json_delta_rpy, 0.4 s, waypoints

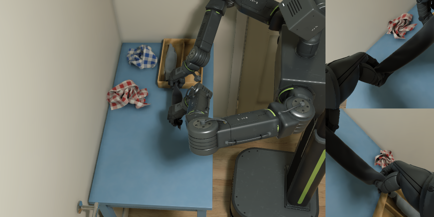R 517 -79 882, -2 0 -100, 99 15 -2, 0, tips 14 38 102, 18 51 106, 4 50 105, -10 45 103, -23 47 92. L 488 90 883, -1 0 -100, -99 -15 1, 0, tips 15 -39 101, 18 -52 105, 4 -49 104, -10 -46 103, -23 -47 92. Base. Camera 271 971 2154, 18 -58 -79, -98 -20 -8

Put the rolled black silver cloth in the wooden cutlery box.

{"right": {"position": {"x": 106.2, "y": -111.3, "z": 9.0}, "rotation": {"roll": -0.1, "pitch": 1.7, "yaw": 8.9}, "thumb": {"thumb_x": 0.1, "thumb_y": 12.0, "thumb_z": -5.9}, "index": {"index_x": -0.8, "index_y": -12.0, "index_z": -4.2}, "middle": {"middle_x": 0.2, "middle_y": -4.5, "middle_z": -1.9}, "ring": {"ring_x": 0.0, "ring_y": -0.3, "ring_z": -0.1}, "little": {"little_x": 0.1, "little_y": 0.0, "little_z": 0.0}}, "left": {"position": {"x": 58.5, "y": -128.8, "z": 9.0}, "rotation": {"roll": -0.8, "pitch": 3.6, "yaw": 10.8}, "thumb": {"thumb_x": 0.4, "thumb_y": -9.6, "thumb_z": -4.2}, "index": {"index_x": -0.7, "index_y": 11.1, "index_z": -4.0}, "middle": {"middle_x": -0.6, "middle_y": 3.2, "middle_z": -1.1}, "ring": {"ring_x": 0.0, "ring_y": 0.1, "ring_z": 0.0}, "little": {"little_x": 0.1, "little_y": 0.0, "little_z": 0.0}}}
